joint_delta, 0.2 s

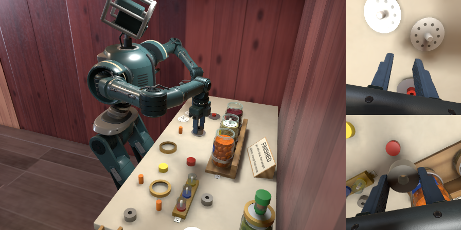R joints 97 32 -98 109 -86 84 -88, 412 -89 187, 0 0 -100, 26 97 0, 45. L joints 59 91 -83 135 73 -72 47, 275 343 85, 0 -1 -100, 0 100 -1, 31. Torso joints 399. Base. Camera 642 -1092 791, -29 83 -47, 94 34 2

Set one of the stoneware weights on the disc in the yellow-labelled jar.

R506408519386520518479497 L463569469500477573449500 B500500500
